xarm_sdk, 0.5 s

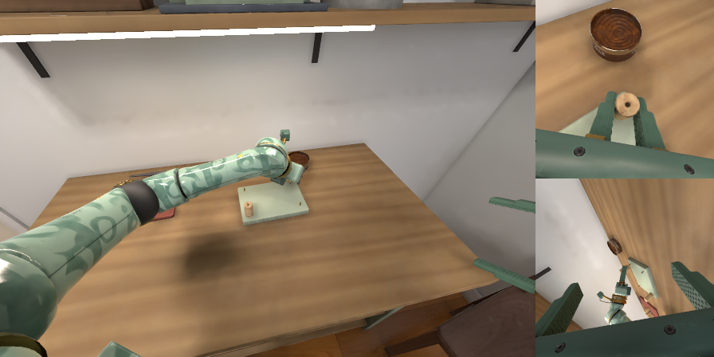R 491 -288 180, 60 65 -46, -51 -14 -85, 110. L 659 112 63, 65 -14 -75, -22 -97 -1, 22. Base. Head 19 43. Camera 180 26 496, 69 24 -68, 32 -95 0
right.set_servo_cartesian([491.0, -287.9, 179.7, -118.6, 14.2, -50.2])
right.set_gripper_position(850)
left.set_servo_cartesian([659.2, 111.7, 63.0, -179.5, -41.5, -13.4])
left.set_gripper_position(172)
base.move(0.0, 0.0, 0.0)
head.move(19.0, 43.1)

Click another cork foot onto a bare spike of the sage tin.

right.set_servo_cartesian([490.6, -287.5, 180.1, -118.5, 14.2, -50.2])
left.set_servo_cartesian([663.2, 110.9, 37.6, -179.5, -41.7, -13.4])
left.set_gripper_position(96)
